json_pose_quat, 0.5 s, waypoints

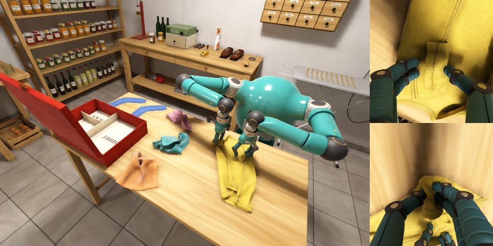R 424 -168 44, 0 0 -100, -100 1 0, 1, tips 0 -12 147, 12 6 147, -12 6 148. L 415 -28 23, -1 0 -100, 63 -78 -1, 42, tips 0 30 146, 12 -29 147, -12 -29 147. Base. Camera 1116 -7 714, -68 -37 -63, -51 86 5
{"right": {"position": [0.424, -0.168, 0.044], "rotation": [0.001, 0.704, -0.711, -0.002], "gripper": 0.001, "thumb": [0.000, -0.012, 0.147], "index": [0.012, 0.006, 0.147], "middle": [-0.012, 0.006, 0.148]}, "left": {"position": [0.415, -0.028, 0.023], "rotation": [0.001, -0.942, -0.334, 0.005], "gripper": 0.042, "thumb": [0.000, 0.030, 0.146], "index": [0.012, -0.029, 0.147], "middle": [-0.012, -0.029, 0.147]}, "base": [0.000, 0.000, 0.000]}

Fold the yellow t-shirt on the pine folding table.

{"right": {"gripper": 0.000, "thumb": [0.000, 0.020, 0.128], "index": [0.012, -0.017, 0.135], "middle": [-0.012, -0.019, 0.134]}, "left": {"position": [0.415, -0.027, 0.023], "rotation": [-0.001, -0.941, -0.339, 0.004], "gripper": 0.029, "thumb": [0.000, 0.024, 0.146], "index": [0.012, -0.022, 0.147], "middle": [-0.012, -0.022, 0.147]}}
